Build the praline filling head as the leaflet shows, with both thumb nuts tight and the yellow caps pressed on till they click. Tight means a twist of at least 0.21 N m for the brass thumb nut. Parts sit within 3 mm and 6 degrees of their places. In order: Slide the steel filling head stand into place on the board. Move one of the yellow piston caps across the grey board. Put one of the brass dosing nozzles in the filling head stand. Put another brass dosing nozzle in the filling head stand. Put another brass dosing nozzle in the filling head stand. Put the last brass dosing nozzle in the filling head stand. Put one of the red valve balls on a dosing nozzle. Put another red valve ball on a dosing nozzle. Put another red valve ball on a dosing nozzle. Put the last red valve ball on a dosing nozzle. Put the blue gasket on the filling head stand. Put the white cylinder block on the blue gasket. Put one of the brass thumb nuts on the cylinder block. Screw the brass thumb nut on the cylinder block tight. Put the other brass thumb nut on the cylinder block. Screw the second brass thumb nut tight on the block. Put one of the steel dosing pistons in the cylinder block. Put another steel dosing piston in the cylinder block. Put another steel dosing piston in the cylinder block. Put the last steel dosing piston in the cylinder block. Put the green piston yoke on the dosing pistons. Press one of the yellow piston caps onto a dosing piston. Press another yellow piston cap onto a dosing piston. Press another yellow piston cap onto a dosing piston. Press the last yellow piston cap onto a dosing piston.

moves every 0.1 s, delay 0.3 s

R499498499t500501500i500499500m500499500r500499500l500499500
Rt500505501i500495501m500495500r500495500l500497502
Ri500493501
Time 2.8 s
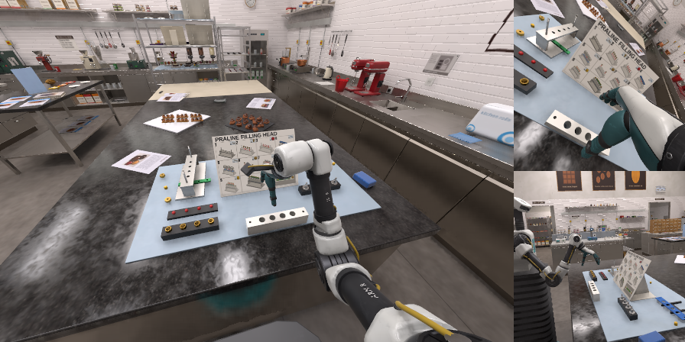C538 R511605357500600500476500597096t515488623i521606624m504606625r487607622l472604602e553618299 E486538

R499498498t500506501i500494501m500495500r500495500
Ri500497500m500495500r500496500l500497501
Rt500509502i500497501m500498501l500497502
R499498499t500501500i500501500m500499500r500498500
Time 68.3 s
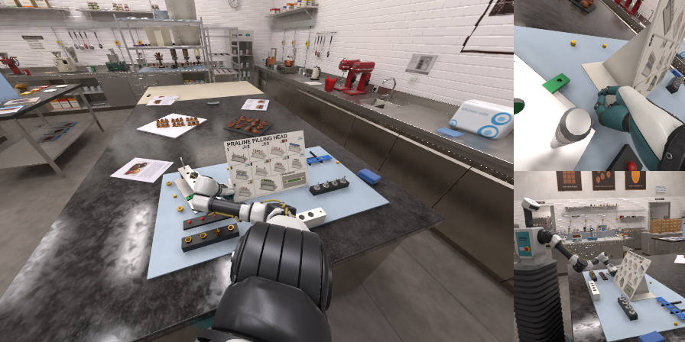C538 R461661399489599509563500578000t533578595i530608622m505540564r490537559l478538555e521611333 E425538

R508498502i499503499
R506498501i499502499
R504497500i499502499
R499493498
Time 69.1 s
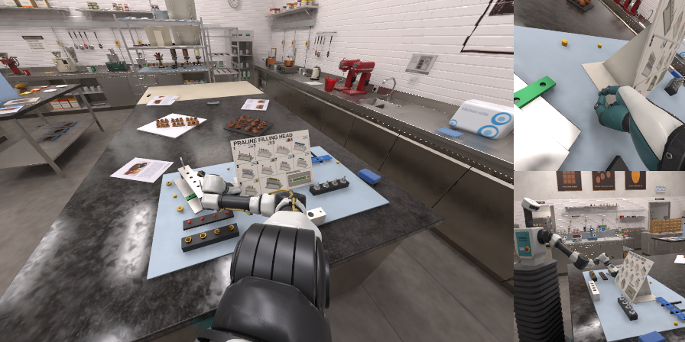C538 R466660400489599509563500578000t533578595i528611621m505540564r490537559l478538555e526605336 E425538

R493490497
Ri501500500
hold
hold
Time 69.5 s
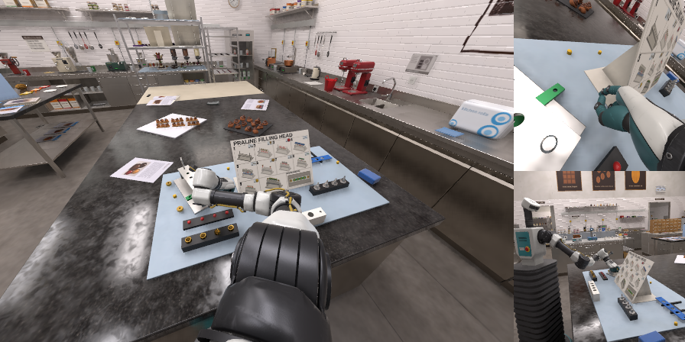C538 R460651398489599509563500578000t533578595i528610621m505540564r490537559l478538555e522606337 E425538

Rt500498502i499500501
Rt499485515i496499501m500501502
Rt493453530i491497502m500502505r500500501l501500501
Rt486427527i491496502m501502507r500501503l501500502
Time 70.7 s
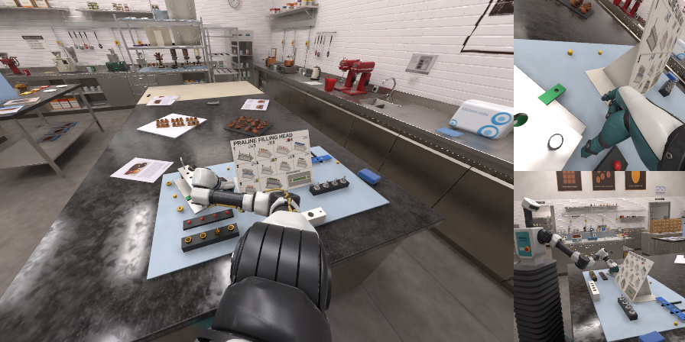C538 R460651398489599509563500578071t515489623i516606624m506543574r490539565l479539560e522606337 E425538

R484463494498493501500t500511500i500493499
R480454499499491501500t500512500i500490500
R478448504501489500500t500514500i500488500
R479446510503487500500t500512500i500489500
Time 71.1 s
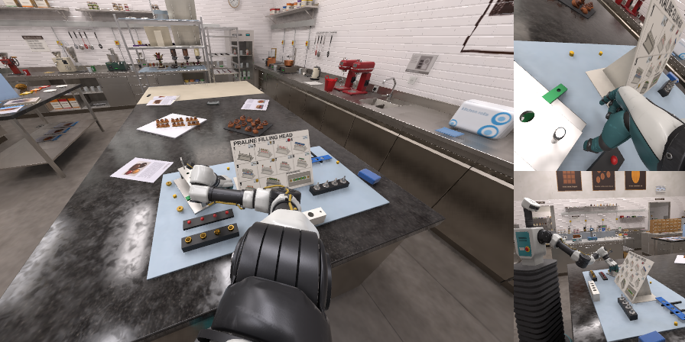C538 R458645396488599506560502580050t515502624i515591625m506543574r490540566l479539560e523600341 E425538

R481444515504487500500t500510500i500489500
R484443518505487499500t500504500
R487444519506488499500t501507498i501490498m500500499r500500499l500500499
R491444519508489498500t500502500i499496500m500500501r499500500l501500500
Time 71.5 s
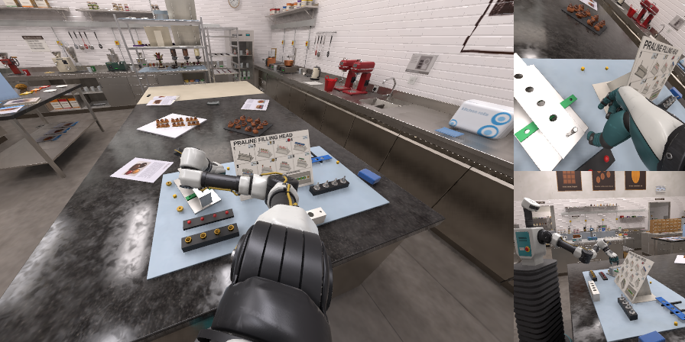C538 R449625399486599506547501588028t515518624i515578626m506543574r490540566l479539560e519591346 E425538

R495444520509490498500t500502500i499498500r500500501
R499445521508491497500t501511498i501488497m500500499r500500499l500500499
R502444522508492497500t500501500i500499500m500501500r500500501l499500500
R505445521508493496500t500508498i501491498m500500499r500500499l500500499
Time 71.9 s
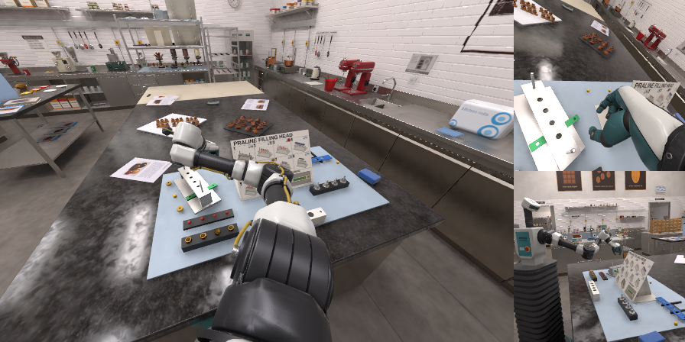C538 R445603407487598512532492594018t515523624i515569625m506543574r490540565l479539560e513586349 E425538

R509445520509494495500t499495501i499506501m500500501r500500501l500500501
R514445520509494494500i499505501
R518447519508495494500
R522448519507495493500
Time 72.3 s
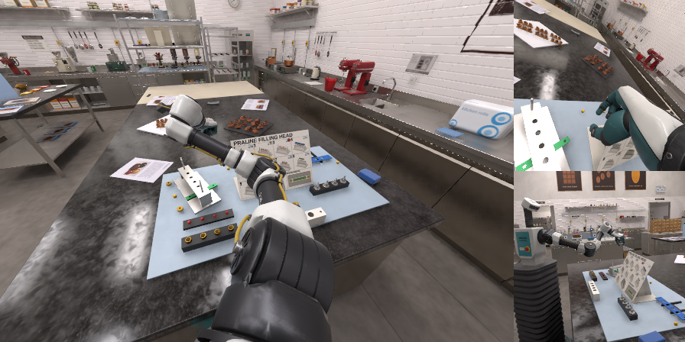C538 R446584416489597520522483596010t516529623i516564624m506543573r490540566l478539559e507584350 E425538

R525449517506496491500l501500500
R529451516505497489500
R531453514504497488500
R535454512502496486500
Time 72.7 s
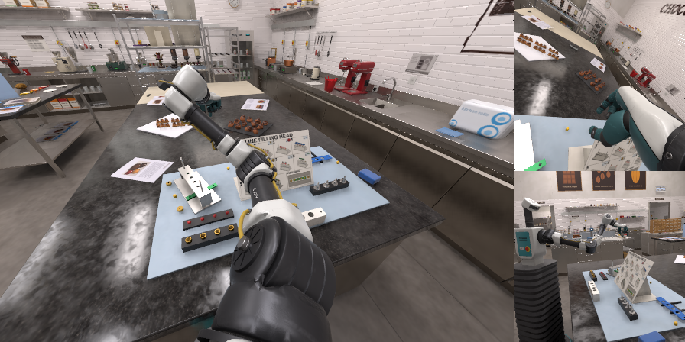C538 R455560426497595530511470595016t515525624i515569625m506543574r490540566l478539560e497577351 E425538

R537456509500495484500
R538459505497494483500
R536463501496493482500
R533467498494492481500
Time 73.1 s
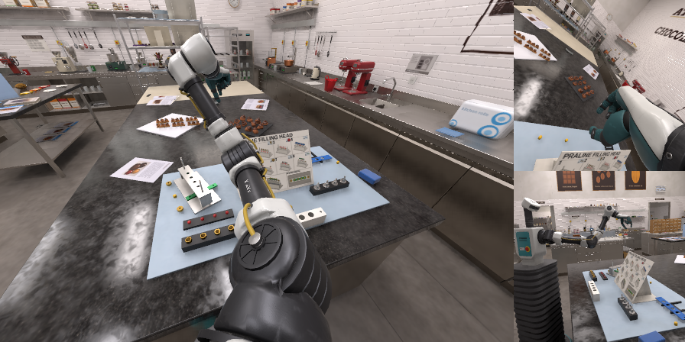C538 R468542432511594533501466594017t515524624i515569625m506543574r490540566l479539560e487566351 E425538

R528473495494492482500
R524478494493491483500
R520486494494492485500
R516497496495493489500
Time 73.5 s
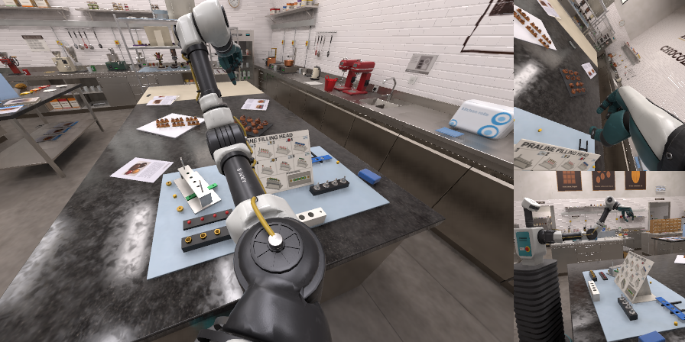C538 R483528432531591528484475596017t515524624i515569625m506543574r490540566l479539560e479551349 E425538

R512508497496495492500
R507510498
R503505498499499498500
hold
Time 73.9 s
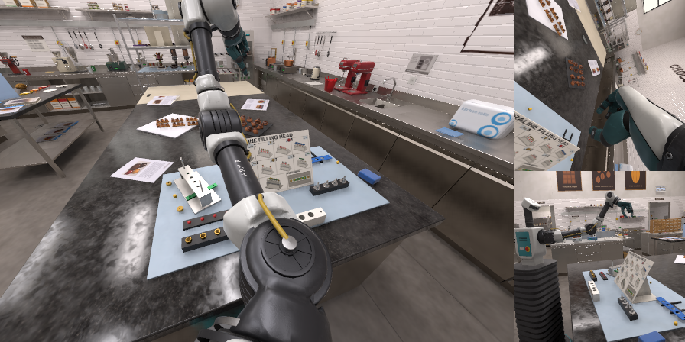C538 R490524431543587525472486595017t515524624i515569625m506543574r490540566l479539560e479546349 E425538

hold
R499498497
B499500501
B495497509
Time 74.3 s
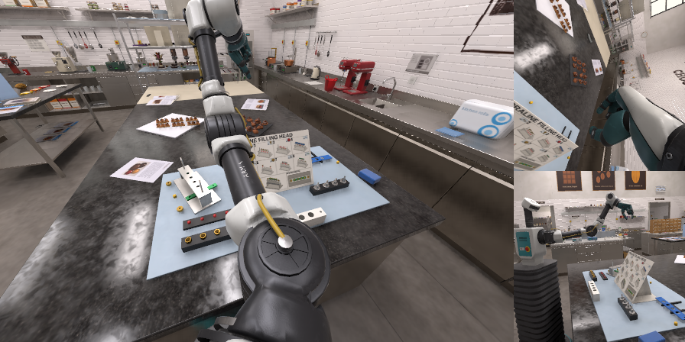C538 R492527431546585524469490594017t515524624i515569625m506543574r490540566l479539560e481549349 E425538

B486492524
B477487540
B470484550
B468482553
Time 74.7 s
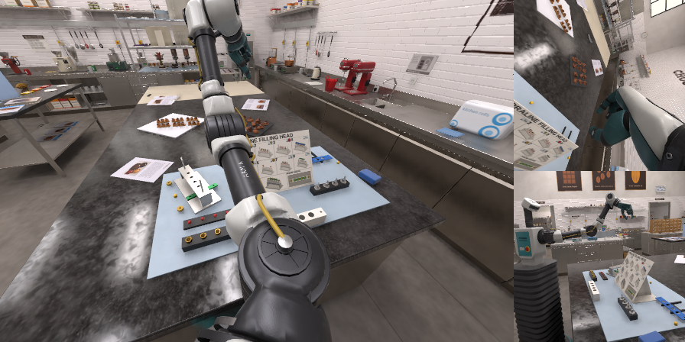C538 R492527431546585525469490594017t515524624i515569625m506543574r490540566l479539560e482549350 E425538

B470483550
B476487541
B486492526
hold
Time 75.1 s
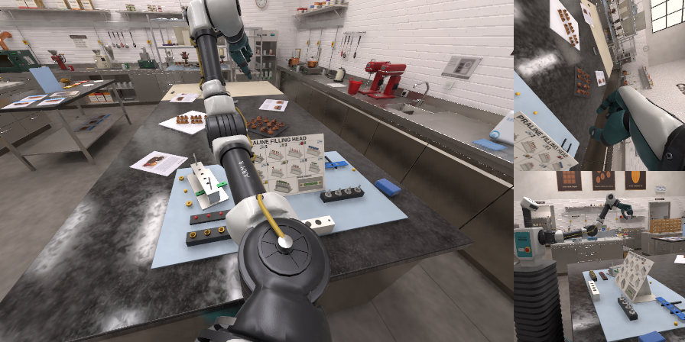C538 R493527431546586524469490594017t515524624i515569625m506543574r490540566l479539560e482549350 E425538

hold
hold
hold
hold
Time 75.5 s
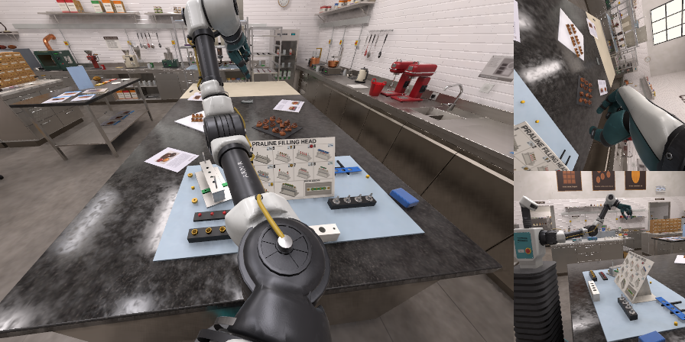C538 R491527430546586525469490594017t515524624i515569625m506543574r490540566l479539560e479549349 E425538

hold
hold
hold
hold
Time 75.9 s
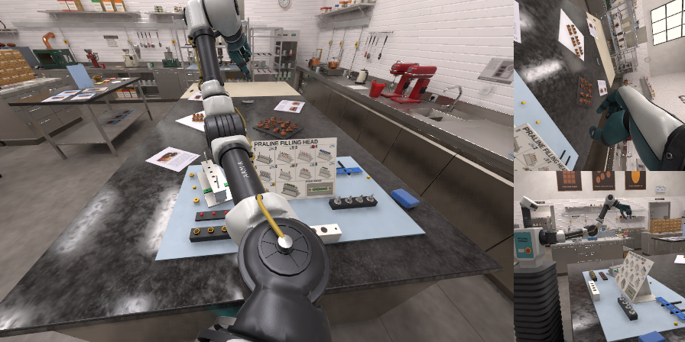C538 R492527431546585524469490594017t515524624i515569625m506543574r490540566l479539560e481549350 E425538

hold
R500501498
R501506498e502506501
R502512499e501512501
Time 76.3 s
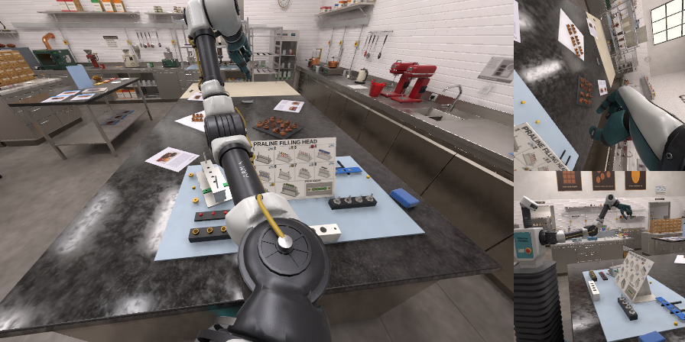C538 R492527431546585525469490594017t515524624i515569625m506543574r490540566l479539560e481549350 E425538

R501518498e499518500
R500521498e500522501
R499526498e503528502
R500527498e504530503
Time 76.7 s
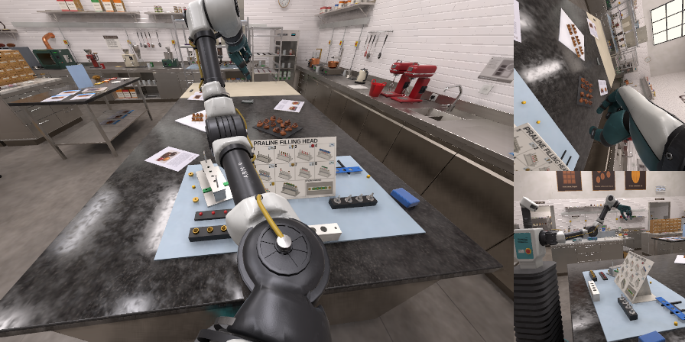C538 R492528431546585524469490594017t515524624i515569625m506543574r490540566l479539560e481551350 E425538

R500525498e503528502
R500522498e501524502
R500519498e499521501
R500520498e499521501
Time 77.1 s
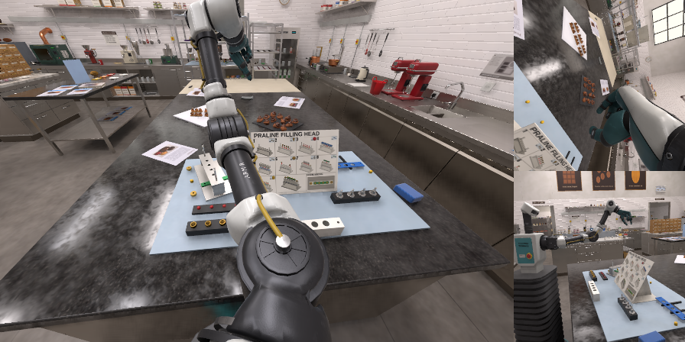C538 R493529431546585525469490594017t515524624i515569625m506543574r490540566l479539560e484553350 E425538

R500521498e499523502
R500522498e500524502
R500521498e500524502
R501522498500500499500e500524502
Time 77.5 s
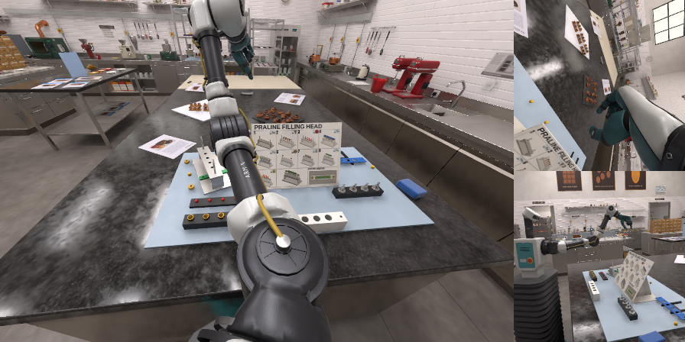C538 R495529430546585525469490594017t515524624i515569625m506543574r490540566l479539560e485551350 E425538

R501521498e499523502
R501521498e499523502
R500521498e499524503
R500521498e500524503
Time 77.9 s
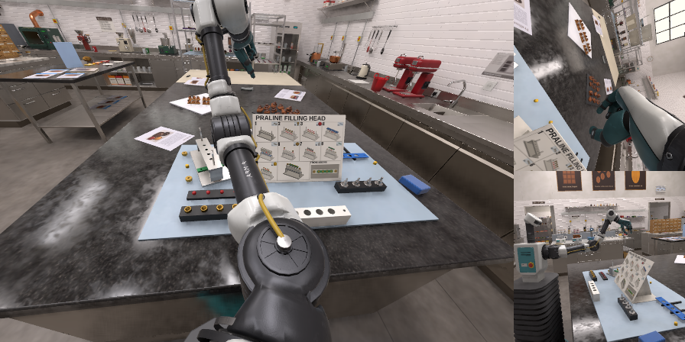C539 R498528429547585524469490594017t515524624i515569625m506543574r490540566l479539560e487553350 E425538

R501520498e500522503
R502520498e500523503
R502520498e499523503
R501517498500500501500e496519502
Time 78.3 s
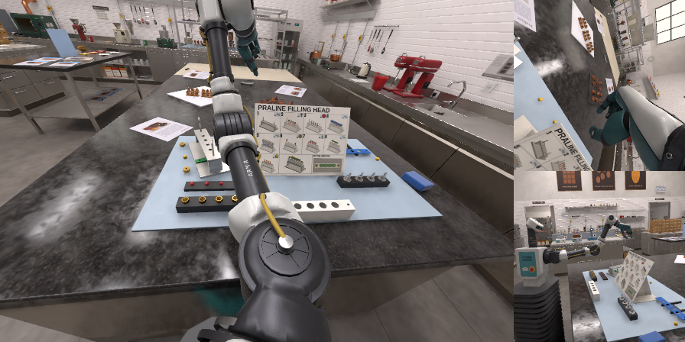C539 R501528428547585524469490594017t515524624i515569625m506543574r490540566l479539560e490552350 E425538

R502512498e493514501
R502506498e495507500
R502501498
hold
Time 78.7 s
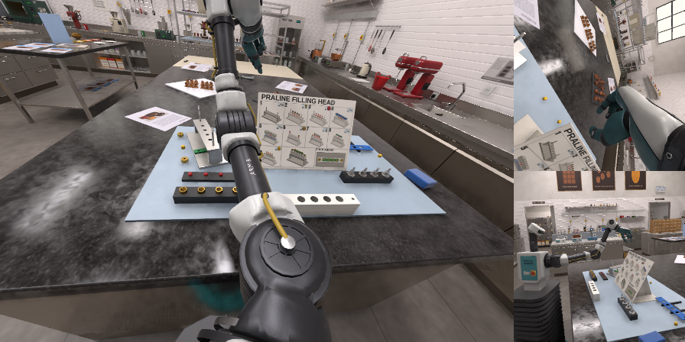C540 R506526427546585524469490595017t515524624i515569625m506543574r490540566l479539560e493550350 E425538

hold
hold
hold
R495500504501500499500
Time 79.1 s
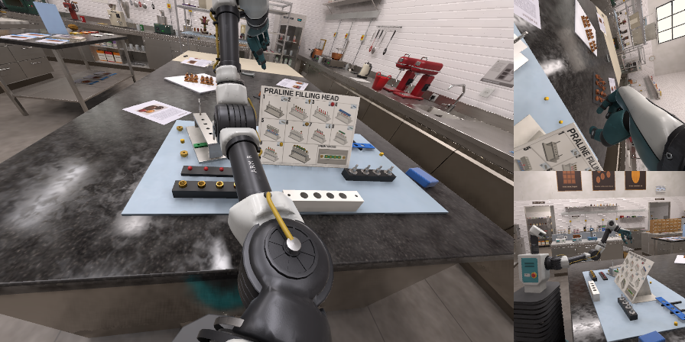C540 R509524427546586524469490595017t515524624i515569625m506543574r490540566l479539560e494548349 E425538

R491503510501499498500
R486513518501498497500
R484523523502498497500
R483533527502498497500
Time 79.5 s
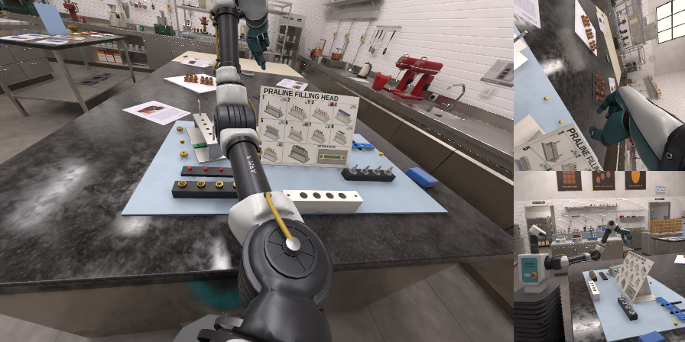C540 R508524427546585524469490595017t515524624i515569625m506543574r490540566l479539560e493548349 E425538

R484539527
R487542525501499499500
R489544523501499499500
R493546521
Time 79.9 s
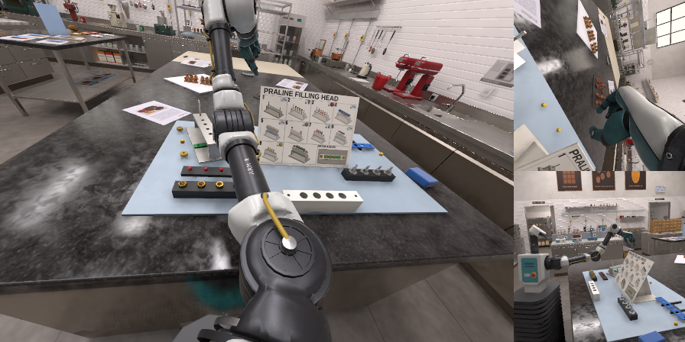C540 R501535438549583527466489593017t515524624i515569625m506543574r490540566l479539560e494554350 E425538

R496547520500499500500
R499548518500499501500
R502548516
R506549514500501502500
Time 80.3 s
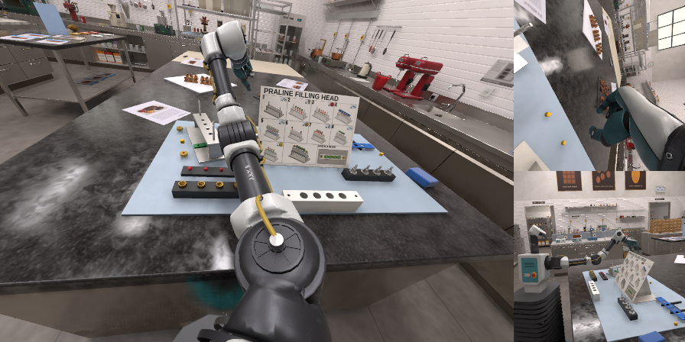C540 R497554448550582528465490593017t515524624i515569625m506543574r490540566l479539560e499563351 E425538

R510549513499502503500
R513547511499502503500
R514541508500502503500
R514534505
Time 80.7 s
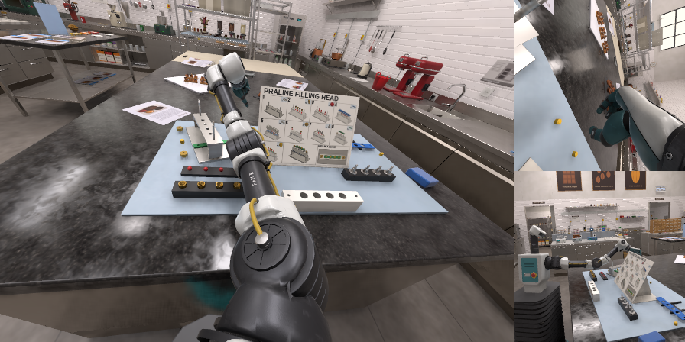C540 R497571454549582528465490593017t515524624i515569625m506543574r490540566l479539560e504568351 E425538

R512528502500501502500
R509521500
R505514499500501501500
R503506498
